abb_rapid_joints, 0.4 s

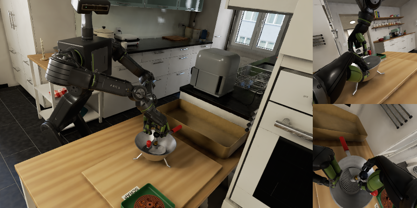R joints 110 52 -124 99 75 -40 41, 557 -247 972, -2 -1 -100, 96 26 -2, 38, tips 15 20 124, 24 73 125, 6 73 126, -10 40 66, -21 40 59. L joints 53 14 -79 85 31 -10 49, 484 -187 926, 6 -71 -70, -63 52 -58, 0, tips 17 -40 124, 24 -55 125, 8 -51 125, -10 -43 56, -22 -42 50. Torso joints 448. Base. Camera 766 -1016 1527, -25 86 -45, 94 33 10
T_ROB_R: MoveAbsJ [109.7,51.5,-123.9,99.0,75.0,-40.1,41.5], vmax, fine, tool0;
T_ROB_R: g_MoveTo 38.0;
T_ROB_R: Set_thumb [15.2,20.4,124.2];
T_ROB_R: Set_index [23.6,73.5,125.3];
T_ROB_R: Set_middle [6.4,73.2,125.6];
T_ROB_R: Set_ring [-9.9,40.0,65.9];
T_ROB_R: Set_little [-21.3,39.8,59.0];
T_ROB_L: MoveAbsJ [53.1,14.4,-79.3,85.0,31.1,-9.8,49.0], vmax, fine, tool0;
T_ROB_L: g_MoveTo 0.0;
T_ROB_L: Set_thumb [16.5,-40.5,124.0];
T_ROB_L: Set_index [24.2,-54.7,124.8];
T_ROB_L: Set_middle [8.1,-51.3,124.7];
T_ROB_L: Set_ring [-10.2,-42.9,55.8];
T_ROB_L: Set_little [-22.1,-41.8,50.5];
Set_torso [448.0];
Set_base [0.0,0.0,0.0];

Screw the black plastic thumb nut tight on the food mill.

T_ROB_R: MoveAbsJ [97.7,54.1,-107.1,87.2,106.3,-44.7,-18.8], vmax, fine, tool0;
T_ROB_R: Set_thumb [15.4,20.5,124.3];
T_ROB_R: Set_index [24.0,73.0,125.5];
T_ROB_R: Set_middle [6.4,73.1,125.6];
T_ROB_R: Set_ring [-10.0,40.2,65.2];
T_ROB_R: Set_little [-21.4,39.0,60.0];
T_ROB_L: MoveAbsJ [53.4,14.5,-79.0,85.6,31.3,-10.4,49.2], vmax, fine, tool0;
T_ROB_L: g_MoveTo 0.1;
T_ROB_L: Set_thumb [14.7,-58.7,117.1];
T_ROB_L: Set_index [23.5,-50.6,123.3];
T_ROB_L: Set_middle [4.4,-37.1,116.1];
T_ROB_L: Set_ring [-10.6,-42.4,55.6];
T_ROB_L: Set_little [-21.6,-41.4,50.7];
Set_torso [443.9];
Set_base [0.1,0.0,0.0];
